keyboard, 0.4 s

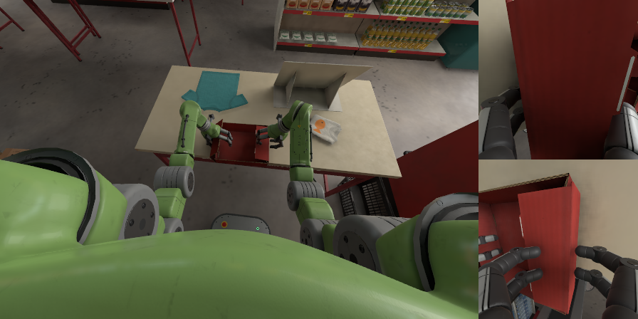R 132 702 422, -39 92 3, 92 39 -7, 47, tips 18 -31 131, 18 31 131, -18 32 131, -18 -31 131. L -86 728 437, 45 89 -5, 89 -45 -10, 74, tips 19 45 147, 18 -45 146, -18 -45 146, -18 45 146. Base. Camera 762, 0 91 42, 100 0 0

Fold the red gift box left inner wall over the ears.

R> a3 f10 k1 l8 x1 L> ring 0 0 1
